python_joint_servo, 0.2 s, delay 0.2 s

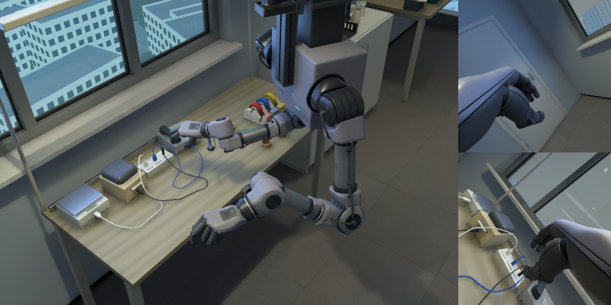R joints -25 0 111 -63 -42 56, 385 -368 193, 32 -46 -83, 77 -37 51, 40, tips 15 19 124, 23 75 125, 5 74 125, -11 40 66, -27 38 60. L joints -4 17 135 6 -62 14, 496 311 362, 51 -1 -86, -86 -1 -51, 29, tips 15 -25 124, 22 -69 125, 5 -69 125, -11 -40 66, -27 -38 59. Torso joints 551. Base. Camera 693 1142 1339, -25 -74 -62, -93 36 -4
right.servo_j([-0.431, -0.005, 1.940, -1.098, -0.732, 0.985])
right.gripper.move(0.040)
right.move_thumb(0.015, 0.019, 0.124)
right.move_index(0.023, 0.075, 0.125)
right.move_middle(0.005, 0.074, 0.125)
right.move_ring(-0.011, 0.040, 0.066)
right.move_little(-0.027, 0.038, 0.060)
left.servo_j([-0.069, 0.291, 2.350, 0.102, -1.086, 0.240])
left.gripper.move(0.029)
left.move_thumb(0.015, -0.025, 0.124)
left.move_index(0.022, -0.069, 0.125)
left.move_middle(0.005, -0.069, 0.125)
left.move_ring(-0.011, -0.040, 0.066)
left.move_little(-0.027, -0.038, 0.059)
torso.move(0.551)
base.move(0.000, 0.000, 0.000)

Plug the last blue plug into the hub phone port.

finish()
